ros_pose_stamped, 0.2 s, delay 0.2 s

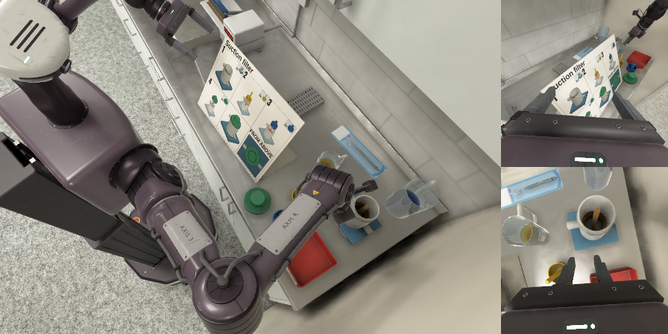R 398 -559 141, 33 -16 -93, -44 -90 0, 35. L 473 56 312, 32 -78 -54, -93 -35 -5, 110. Base. Camera 39 -499 900, 34 25 -91, 66 -75 4
right_pose: {position: {x: 0.3979, y: -0.5590, z: 0.1415}, orientation: {x: 0.958, y: -0.220, z: 0.179, w: 0.041}}
right_gripper: {position: 0.0355}
left_pose: {position: {x: 0.4731, y: 0.0557, z: 0.3120}, orientation: {x: 0.715, y: -0.507, z: 0.407, w: 0.257}}
left_gripper: {position: 0.1100}
base: {forward: 0.0000, left: 0.0000, turn_left: 0.000}

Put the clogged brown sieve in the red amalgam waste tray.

right_pose: {position: {x: 0.4595, y: -0.6184, z: 0.1601}, orientation: {x: 0.949, y: -0.258, z: 0.177, w: 0.048}}
left_pose: {position: {x: 0.4732, y: 0.0558, z: 0.3120}, orientation: {x: 0.715, y: -0.507, z: 0.407, w: 0.257}}
